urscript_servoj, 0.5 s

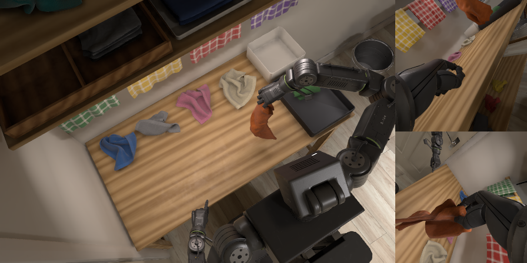R joints 73 69 -61 125 102 -64 -40, 431 -179 1215, 28 0 -96, 5 100 1, 3, tips 14 34 103, 22 49 105, 3 50 106, -11 45 103, -23 44 92. L joints -49 44 -6 116 -75 8 96, 259 232 870, 29 -20 -93, -76 54 -36, 0, tips 28 -65 79, 24 -89 104, 5 -34 54, -8 -32 49, -19 -32 46. Torso joints 880. Base. Camera 57 228 2288, 36 -11 -93, -51 -85 -10
servoj([1.2808, 1.2128, -1.0703, 2.1783, 1.7850, -1.1249, -0.6904]) # right
rq_move(246) # right
set_thumb([0.014, 0.034, 0.103]) # right
set_index([0.022, 0.049, 0.105]) # right
set_middle([0.003, 0.050, 0.106]) # right
set_ring([-0.011, 0.045, 0.103]) # right
set_little([-0.023, 0.044, 0.092]) # right
servoj([-0.8559, 0.7678, -0.1040, 2.0240, -1.3143, 0.1417, 1.6758]) # left
rq_move(255) # left
set_thumb([0.028, -0.065, 0.079]) # left
set_index([0.024, -0.089, 0.104]) # left
set_middle([0.005, -0.034, 0.054]) # left
set_ring([-0.008, -0.032, 0.049]) # left
set_little([-0.019, -0.032, 0.046]) # left
set_torso([0.880])
set_base([0.000, 0.000, 0.0000])

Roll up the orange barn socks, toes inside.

servoj([1.1946, 1.3688, -1.0665, 2.1734, 1.7954, -1.0046, -0.7123]) # right
rq_move(255) # right
set_thumb([0.017, 0.063, 0.087]) # right
set_index([0.016, 0.031, 0.097]) # right
set_middle([0.004, 0.039, 0.101]) # right
set_ring([-0.011, 0.043, 0.102]) # right
set_index([0.024, -0.092, 0.102]) # left
set_little([-0.019, -0.032, 0.045]) # left
set_base([0.000, 0.000, -0.0001])
